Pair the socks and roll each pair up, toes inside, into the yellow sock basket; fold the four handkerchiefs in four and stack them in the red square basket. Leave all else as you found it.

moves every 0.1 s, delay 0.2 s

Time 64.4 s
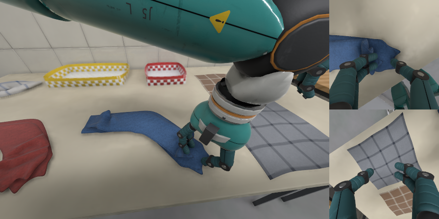C540 R587531302500600500406500533045t500469645i512531647m488530646e633460244 L520563284491599508571512430028t500523646i512478647m488478647e454486287 E500540

L500503500
hold
L499501500
Lt500501500
hold
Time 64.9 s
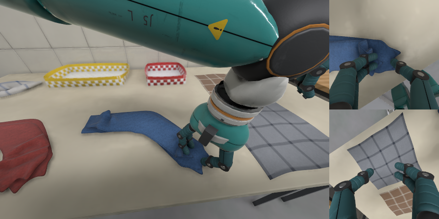C540 R587531302500600500406500533045t500469645i512531647m488530646e633460244 L520564285492599509571512430028t500522645i512478647m488478647e454486287 E500540

L500501500
hold
L500502500499500499500
L499502501498500498500
L499502501497500497500t500502501
L499503501496500497500
L499502501496500497500
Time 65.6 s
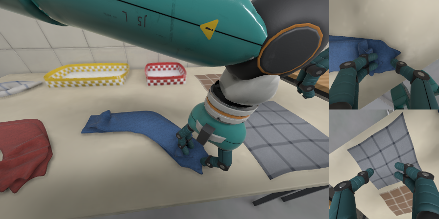C540 R587531302500600500406500533045t500469645i512531647m488530646e633460245 L520565285494600506571509430028t500523645i512478647m488478647e452487287 E500540

L499502501497500497500i500501500
Lt500494498i500505498m500504499
L499502501t500487496i500510497m500509498
L499502501t500481492i500514495m500514496
L499502501t500484493i500513496m500513496
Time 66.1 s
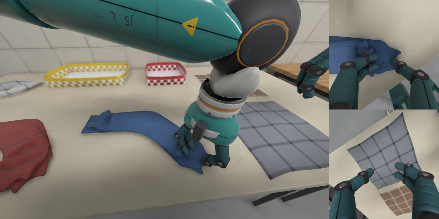C540 R584530302500600500406500533045t500469645i512531647m488530646e630460244 L516564285498600502571503430024t500521645i512480646m488480646e446487287 E500540

L498502501t500489496i500510497m500510497
L498501502m500507499
L499501501t500495499i500506499m500506499
L499501501t500494498i500507498
L499502501t500493498i500508498m500505499
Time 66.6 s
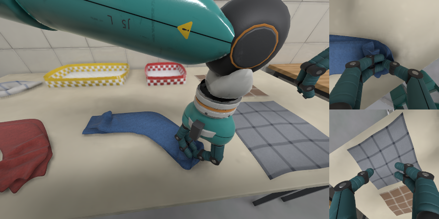C540 R587531302500600500406500533045t500469645i512531647m488530646e633460244 L518565286498600502571503430000t500505639i512492643m488494642e448488287 E500540

L499502502
L498502502t500493497i500509497m500504499
Lt500492497i500509497m500504499
L498503501i500509497m500504499
L498502501
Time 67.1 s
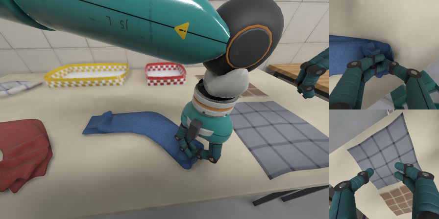C540 R587531302500600500406500533045t500469645i512531647m488530646e633460245 L518566287498600502571502430000t500504641i512494644m488497642e447488287 E500540

L499502501t500492496i500506498m500505498
Lm500506498
hold
Li500506498
L500499500499500499500t500492496
L498495502496500496500
L497491503493500493500i500507497m500506498
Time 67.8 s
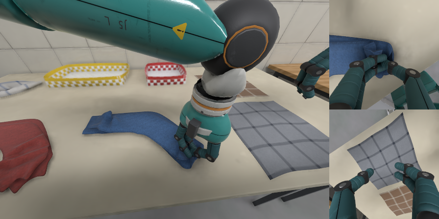C540 R587531302500600500406500533045t500469645i512531647m488530646e633460245 L517566287498600502571502430000t500502640i512498643m488499642e447488287 E500540

L496488503491500491500t500491496
L497487503491500490500
L496488504491500491500m500507497
L496489504491500491500t500491496i500507497m500508497
L495491505490500490500
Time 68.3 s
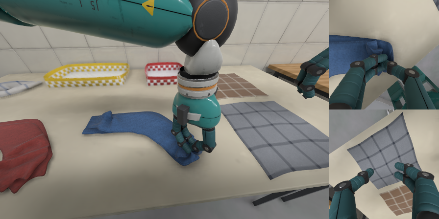C540 R587531302500600500406500533045t500469645i512531647m488530646e633460244 L516561288511599490570485430000t500501641i512499643m488498643e438488287 E500540

L494493507489500489500i500508497
L493495508489500489500t500491495m500509496
L493497507489500489500t500490495
L493497507489500489500i500508496
L493497507490500489500m500509496
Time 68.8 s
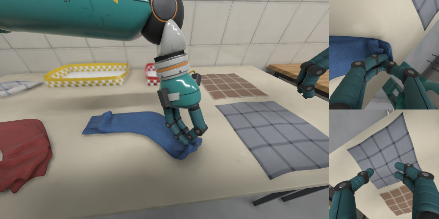C540 R587531302500600500406500533045t500469645i512531647m488530646e633460244 L514556291529592472565460436000t500500641i512499644m488498644e427492285 E500540

L495498505493500493500i500509496m500510496
hold
Lt500490494
L500500500m500510495
L500500500502500502500t500493496i500506497m500507497
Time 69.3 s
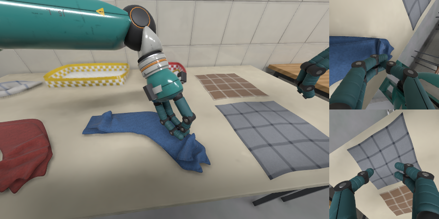C540 R584530302500600500406500533045t500469645i512531647m488530646e630460244 L508554293541582459558442442000t500500642i512499644m488498644e420496282 E500540

L501500499506500505500t500501500i500500499m500501500
L502500498508500508500t500515503i500486502m500487502
L502500497508500509500t500513503i500490502m500491502
L502500497508500508500t500517503i500484503m500486502
L501500497508500508500t500508502i500494502m500495501
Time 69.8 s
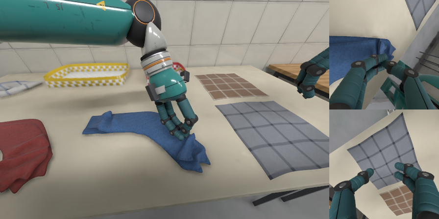C540 R584530301500600500406500533045t500469645i512531647m488530646e630460244 L508554293536587465561450439000t500502642i512498644m488497645e421493283 E500540

L501500498508500508500t500510501i500489501m500489501
L502500498508500508500t500503500i500497500m500497500
L502500498508500508500t500509500i500490500m500490500
L502500497508500508500t500502500i500498500m500498500
L501500498508500508500t500508500i500491499m500491499
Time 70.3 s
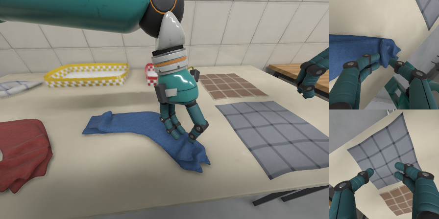C540 R587531302500600500406500533045t500469645i512531647m488530646e633460244 L512555292522595479568469433022t500520645i512482647m488482647e428488286 E500540

L501500498508500508500t500501500i500499499m500498499
L502501498508500508500t500509500i500491499m500490499
L502501497508500508500t500502500i500498500m500498500
L502501497507500508500t500509500i500490500m500490500
L501501498507500508500t500509500i500491500m500491500
